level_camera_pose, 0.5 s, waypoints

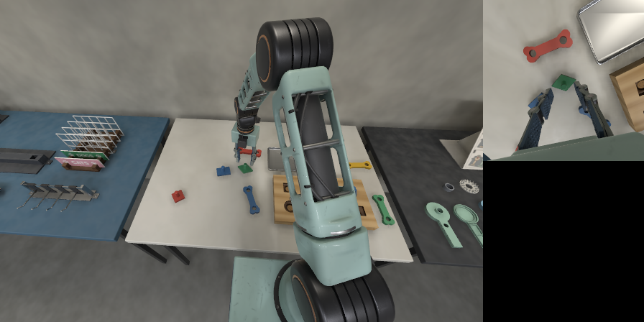R 17 673 534, 1 100 0, 95 -1 -30, 52. Base. Camera 751, 0 79 61, 100 0 0
R504668383501600500595499470052 B500500500

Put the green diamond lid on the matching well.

R504679383501600500595499469028
